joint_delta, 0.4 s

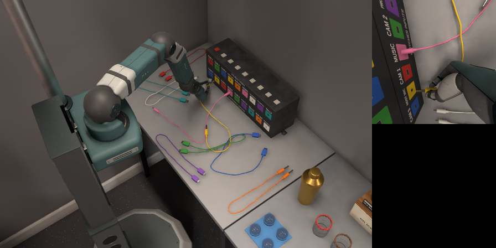R joints -31 87 76 -19 165, 618 332 47, 73 62 -30, -12 -31 -94, 2, tips 14 33 125, 16 58 127, 7 44 66. Torso joints 929. Base. Camera -37 -884 1497, 24 57 -78, 89 -46 -6

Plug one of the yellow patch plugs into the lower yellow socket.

R502503507466531498t502508498i502490497m500500500 B500500500
